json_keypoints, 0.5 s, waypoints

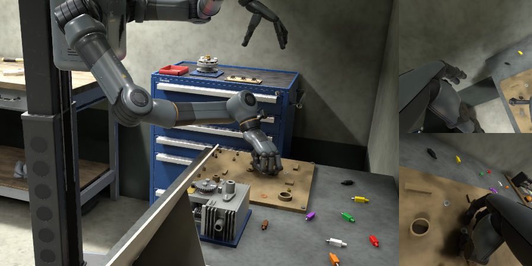R 631 -203 -1, 1 0 -100, 63 -78 0, 8, tips 18 29 107, 25 63 109, 6 44 75, -13 40 67. L 606 -12 363, 0 0 -100, -100 0 0, 96, tips 17 13 122, 29 -106 123, 6 -107 125, -18 -107 121. Base. Camera 523 -1417 522, -7 95 -32, 99 9 4
{"right": {"points": [630.5, -203.9, 119.0, 622.7, -192.6, -1.0, 640.3, -214.4, -0.9], "thumb": [17.6, 29.3, 107.3], "index": [25.4, 63.4, 109.0], "middle": [5.6, 44.2, 75.1], "ring": [-13.1, 40.3, 67.3]}, "left": {"points": [606.0, -12.1, 482.7, 548.0, -12.1, 362.8, 664.0, -12.1, 362.7], "thumb": [16.9, 12.6, 122.0], "index": [29.1, -106.0, 123.5], "middle": [5.6, -106.9, 124.6], "ring": [-18.0, -107.0, 121.0]}, "base": [0.0, 0.0, 0.000]}

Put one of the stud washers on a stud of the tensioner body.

{"right": {"points": [630.6, -204.0, 118.4, 625.2, -195.7, -1.7, 637.7, -211.3, -1.6], "thumb": [17.6, 33.3, 107.3], "index": [25.1, 55.0, 108.9], "middle": [5.6, 44.2, 74.6], "ring": [-13.1, 40.5, 66.9]}, "left": {"points": [606.4, -12.1, 482.5, 548.3, -12.1, 362.6, 664.3, -12.1, 362.5]}}
